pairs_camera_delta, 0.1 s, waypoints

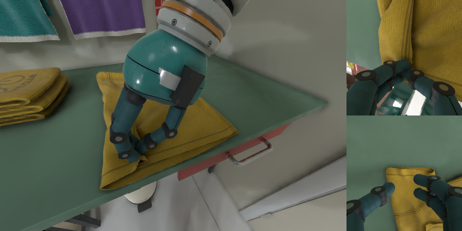R 46 -219 412, -2 71 71, 4 71 -71, 27, tips 0 -22 146, 12 21 147, -12 21 147. L -52 46 177, -43 78 45, 82 12 56, 0, tips 0 4 146, 12 -1 145, -12 -7 148. Base. Head -15 42. Camera 1043, 0 -74 -67

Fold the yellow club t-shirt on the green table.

R: position x=+0 y=+0 z=-1 rotation rx=-0.2 ry=-0.1 rz=-0.2 grip=+1 thumb thumb_x=+0 thumb_y=+0 thumb_z=+0 index index_x=+0 index_y=+0 index_z=+1 middle middle_x=+0 middle_y=+0 middle_z=+1 | L: position x=+0 y=-1 z=+0 rotation rx=+0.2 ry=-0.1 rz=-0.1 grip=+8 thumb thumb_x=+0 thumb_y=+12 thumb_z=-1 index index_x=+0 index_y=-14 index_z=+1 middle middle_x=+0 middle_y=-9 middle_z=-1 | base forward=+0 left=+0 turn_left=+0.0 | head pan=+0.0 tilt=-0.2
